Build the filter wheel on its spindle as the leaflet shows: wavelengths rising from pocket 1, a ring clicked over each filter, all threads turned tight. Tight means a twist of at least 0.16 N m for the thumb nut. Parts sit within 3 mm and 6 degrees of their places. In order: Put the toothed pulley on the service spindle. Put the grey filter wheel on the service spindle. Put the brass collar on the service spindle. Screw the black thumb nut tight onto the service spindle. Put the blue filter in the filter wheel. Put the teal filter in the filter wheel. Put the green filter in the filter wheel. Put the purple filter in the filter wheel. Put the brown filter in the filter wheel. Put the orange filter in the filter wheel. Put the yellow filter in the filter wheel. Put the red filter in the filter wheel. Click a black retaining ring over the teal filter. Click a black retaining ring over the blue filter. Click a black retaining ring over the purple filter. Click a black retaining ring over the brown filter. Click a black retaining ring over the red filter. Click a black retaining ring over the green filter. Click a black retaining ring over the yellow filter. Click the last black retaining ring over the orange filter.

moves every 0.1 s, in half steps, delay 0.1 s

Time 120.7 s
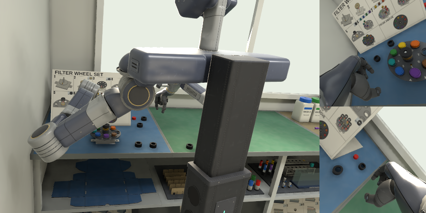C519 R509631622501600499443501582025t515519624i515575625m506544574r490540566l479539559e585603564 L425627528499600501550501413026t515482625i515425625m507457574r490460565l478461559e431598426

R391538538502496502500 L450442403e525466417
R400536535502496502500 L453432408500502500500e523460431
R412532531 L458426417
R440530523502498502500 L464426428498502500500
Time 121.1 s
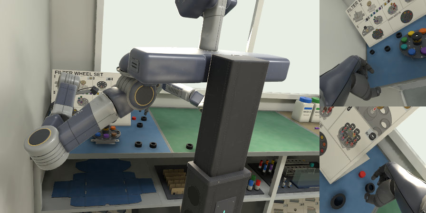C519 R485640630501600499440501580025t515519624i515575625m506544574r490540566l479539559e564595567 L414614508499600501547501412026t515482625i515425625m507457574r490460566l478461560e437590410

R463526515 L473430439
R487516508 L483444455e504486484
L488460470e500504502
L494478483e497508508
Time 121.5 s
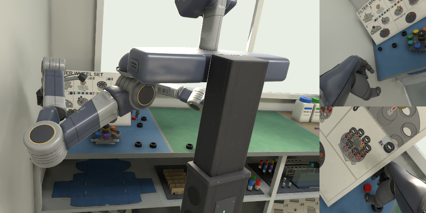C519 R478645633500600500440500580025t515519624i515575625m506544574r490540566l479539559e558593566 L408601496499600500547500412026t515482625i515425625m507457574r490460566l478461560e438587406

R504498501500500500500 Le497504504
hold
hold
hold
